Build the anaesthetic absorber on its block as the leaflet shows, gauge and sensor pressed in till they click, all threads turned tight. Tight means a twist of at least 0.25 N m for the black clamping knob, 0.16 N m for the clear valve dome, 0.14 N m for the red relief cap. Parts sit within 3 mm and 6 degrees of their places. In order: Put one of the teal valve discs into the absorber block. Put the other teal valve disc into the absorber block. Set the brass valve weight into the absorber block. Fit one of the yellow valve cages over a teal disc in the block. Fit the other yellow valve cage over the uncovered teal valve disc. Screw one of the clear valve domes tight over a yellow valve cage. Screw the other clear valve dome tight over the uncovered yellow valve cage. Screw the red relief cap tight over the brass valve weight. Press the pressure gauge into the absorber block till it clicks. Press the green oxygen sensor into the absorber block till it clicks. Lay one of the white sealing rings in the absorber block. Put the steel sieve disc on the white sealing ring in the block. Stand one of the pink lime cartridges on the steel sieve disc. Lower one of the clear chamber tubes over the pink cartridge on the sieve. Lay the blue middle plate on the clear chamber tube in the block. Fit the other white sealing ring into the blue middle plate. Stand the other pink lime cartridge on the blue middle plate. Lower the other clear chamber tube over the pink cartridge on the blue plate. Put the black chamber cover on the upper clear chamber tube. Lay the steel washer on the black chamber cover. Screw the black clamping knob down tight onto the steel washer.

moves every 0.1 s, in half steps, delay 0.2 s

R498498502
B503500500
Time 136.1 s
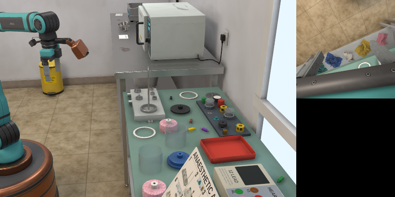C525 R402640601500600500510500599110

B510500500
B520500500
B530500500
B539500500
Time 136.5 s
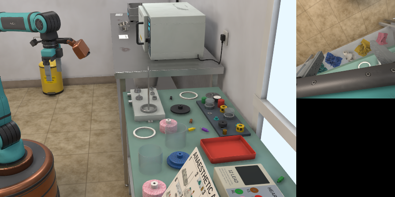C525 R403640601500600500510500599110

B547500500
B554500500
B560500500
B564500500
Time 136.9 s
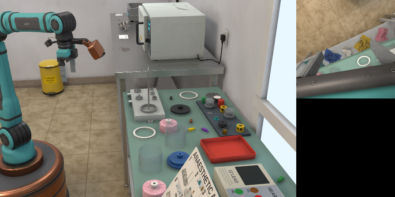C525 R422640599500600500510500599110

B567499500
B569499500
B569500500
B567500500
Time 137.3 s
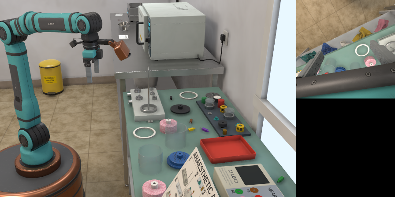C525 R447640596500600500510500599110

B564500500
B560500500
B554500500
B547500500
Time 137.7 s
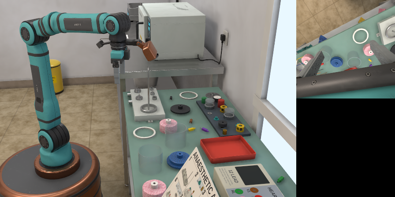C525 R479640593500600500510500599110

B539500500
B530500500
B520500500
B510500500
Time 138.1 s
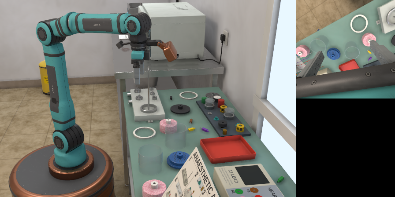C525 R498640591500600500510500599110

hold
hold
hold
hold
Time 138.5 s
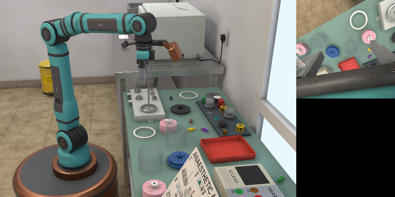C525 R502640591500600500510500599110

R505478506500500500460
R513462511500500500460
R537462524500498500460
R562480538500494500460
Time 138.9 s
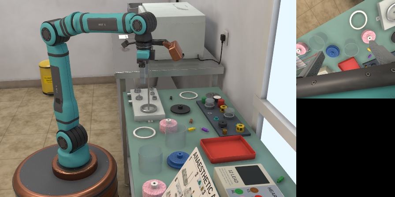C525 R502639591500600500510500599106

R594508555500486500462
R616532568500476500500
R629548576500464500500
R632554579500456500500
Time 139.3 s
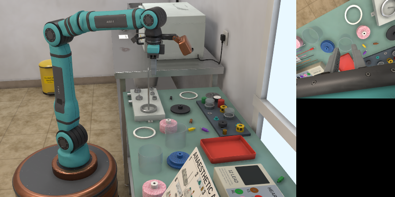C525 R515636598499600500505500600028

R632558580500450498500
R632560580500448498500
R632562579502448498500
R631566576502450499500
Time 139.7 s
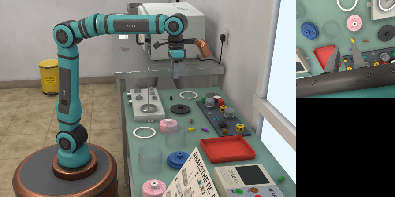C525 R539646611499600499478501598028

R630568576503450499500
R630570578501450498500
R629572577501450498500
R628572575501452498500
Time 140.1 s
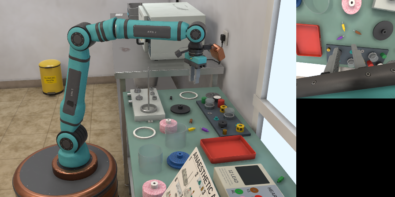C525 R562658625499600500449500586028

R617572567501460498500
R603572559500472500500
R578572544500484500500
R554570532
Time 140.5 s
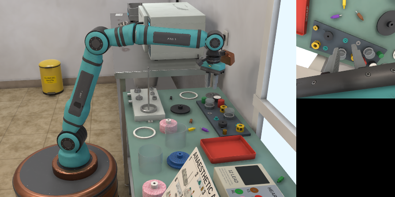C525 R584671638500600500428500569028

R530558519
R514544509
R503526503
R500512500
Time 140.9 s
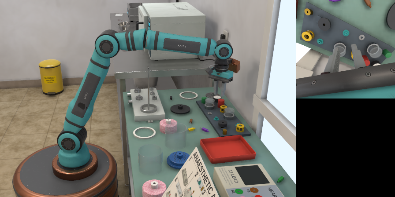C525 R594683643499600499424500565028

hold
hold
hold
hold
hold
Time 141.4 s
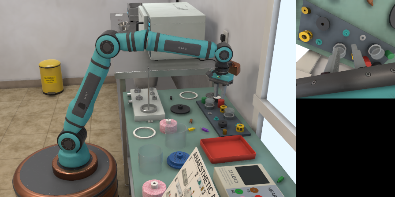C525 R594686643499600500424500565028

R497494500
hold
R496494501
R497496500
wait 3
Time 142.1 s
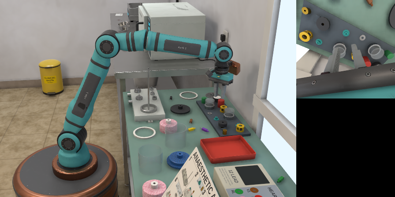C525 R594685643500600500424500565028

R496480501
R493466501
R486464499
R480478496
R479508497
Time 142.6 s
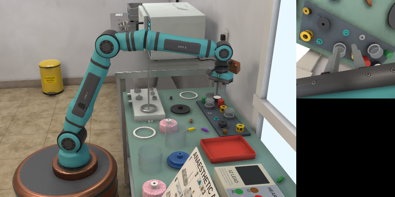C525 R594683643499600500424500565028

R479538497
R479562497
R480572496
R493572498
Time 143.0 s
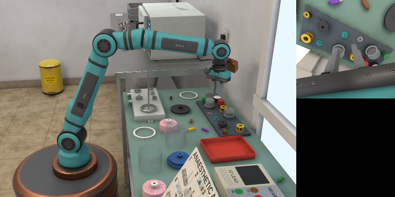C525 R591682643499600500424500565028

R510570502
R521568503
R520564504502500499500
R513552502
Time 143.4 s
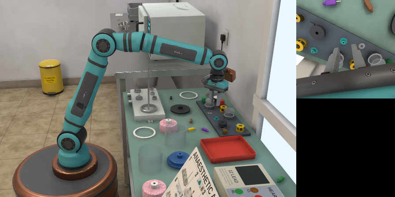C525 R589696642499600500424500565028

R506538500
R501520502
hold
hold
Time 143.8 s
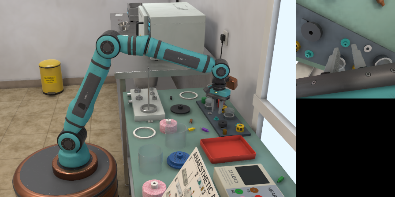C525 R592706643500600500424500565028

hold
R499514498
R499532498
R499540498
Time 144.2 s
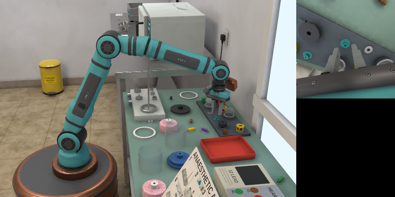C525 R593708643500600500424500565028

R498534501
hold
R498508501499500498500
hold
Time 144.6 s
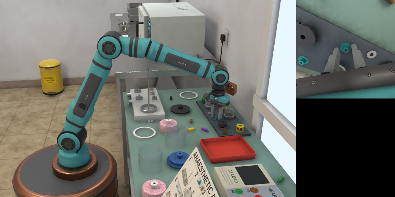C525 R593715643500600500424500565028

hold
hold
R497496500500500500482
hold
hold
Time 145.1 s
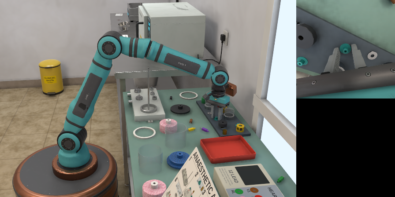C525 R593715643500600500424500565028

hold
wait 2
R497476503
R490454506
R467430523
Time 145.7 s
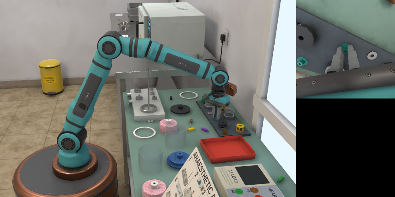C525 R592715643500600500424500565012

R443424541
R420430561
R408442571
R401454578
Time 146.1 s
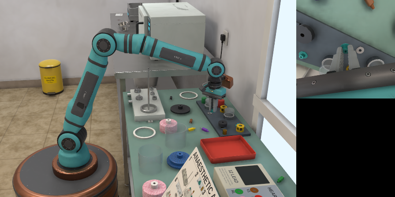C525 R586704648500600500424501565012

R398460578
R396462579
R396464579
R396464579
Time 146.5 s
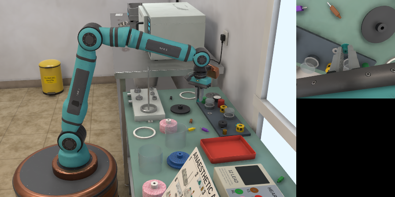C525 R571697660501600499424501565012

R396466579
R396466579
R395468580
R394468579
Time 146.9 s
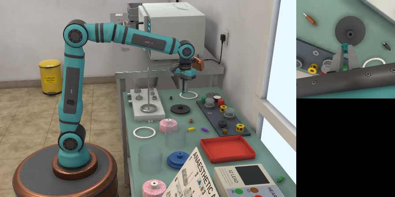C525 R551690675501600499424501565012

R394470579
R392472577501502502500
R392472577
R392472577
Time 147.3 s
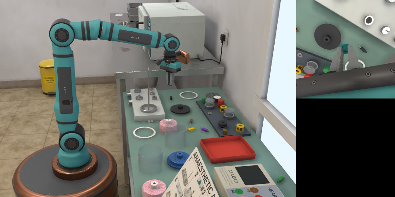C525 R532685690501600499424501565012

R391474576
R392476577
R392478577
R393482575
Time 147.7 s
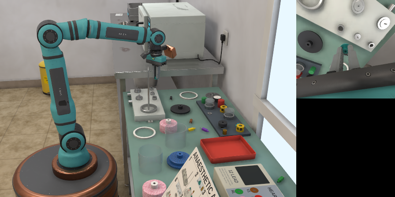C525 R513681703501600499425501566012

R398490571
R412508561
R432524549
R457534530
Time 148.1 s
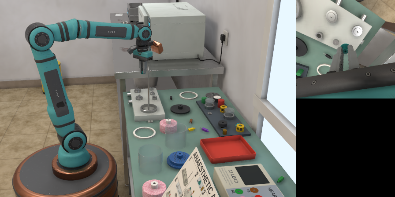C525 R495678717501600499425501566012

R478534517
R491524505
hold
hold
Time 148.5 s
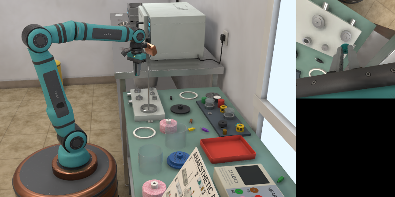C525 R488684722500600499425501566012

hold
R497484500
R497474500
R497484500
R500510500
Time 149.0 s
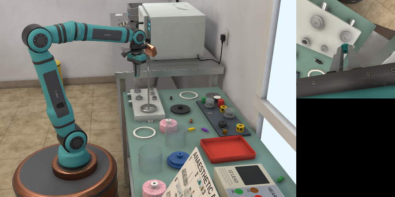C525 R487685722500600500425500566012

R500542500
R502564499
R499572498
R499566498
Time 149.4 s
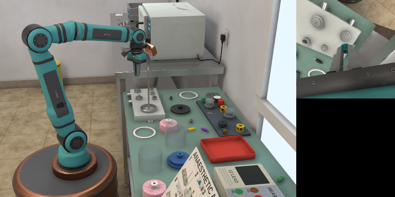C525 R488686722500600500425500566012

R497552500
R499538498
R499520498
R499508498
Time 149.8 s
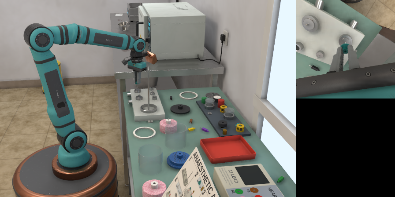C525 R488697722500600500425500566012

hold
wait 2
R497502500
R497506500
R497510500
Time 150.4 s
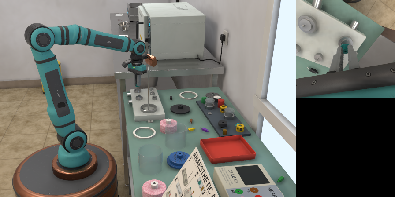C525 R488701722500600500425500566012

R499510498
R499510498
R499510498
R497510500
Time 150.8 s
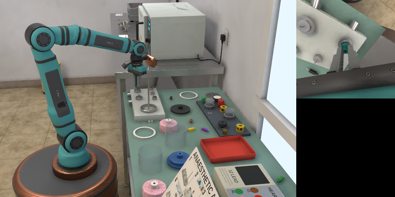C525 R488702722500600500425500566012

R497510500
R497510500
R499510498
hold
